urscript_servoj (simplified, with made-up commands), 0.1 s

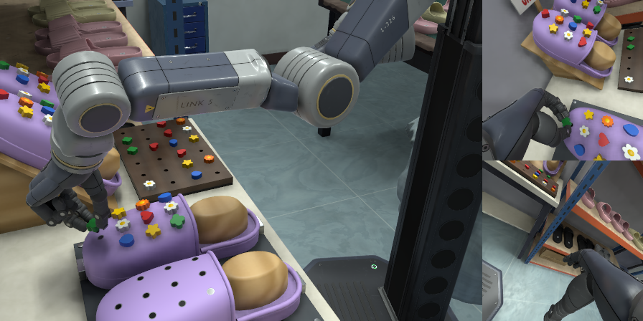R joints 85 -39 17 122 47 -91 -101, 139 -287 12, 0 0 -100, 100 0 0, 96, tips 15 -12 123, 21 106 124, 4 106 125, -13 107 122, -28 104 102. L joints 27 57 -1 40 27 -86 -47, 608 369 100, -24 -7 -97, -88 43 19, 13, tips 15 -32 124, 23 -60 125, 7 -60 125, -10 -42 56, -22 -42 51. Torso joints 630. Base. Camera 456 934 523, -8 -86 -51, -100 9 1
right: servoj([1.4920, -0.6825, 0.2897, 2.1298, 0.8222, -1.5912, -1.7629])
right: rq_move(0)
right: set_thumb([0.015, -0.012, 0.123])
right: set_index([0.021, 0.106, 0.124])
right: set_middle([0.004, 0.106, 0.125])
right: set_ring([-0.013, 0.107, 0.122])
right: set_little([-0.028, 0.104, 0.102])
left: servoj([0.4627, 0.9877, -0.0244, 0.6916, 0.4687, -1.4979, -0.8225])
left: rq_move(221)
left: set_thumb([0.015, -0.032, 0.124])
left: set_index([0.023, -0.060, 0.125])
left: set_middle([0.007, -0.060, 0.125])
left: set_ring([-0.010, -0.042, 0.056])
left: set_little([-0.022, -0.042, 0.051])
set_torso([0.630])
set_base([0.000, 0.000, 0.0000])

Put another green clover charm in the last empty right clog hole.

left: servoj([0.4641, 0.9780, -0.0240, 0.6918, 0.4689, -1.4900, -0.8279])
left: rq_move(255)
left: set_thumb([0.015, -0.039, 0.122])
left: set_index([0.023, -0.057, 0.124])
left: set_middle([0.006, -0.057, 0.124])
left: set_ring([-0.010, -0.043, 0.056])
left: set_little([-0.021, -0.042, 0.051])
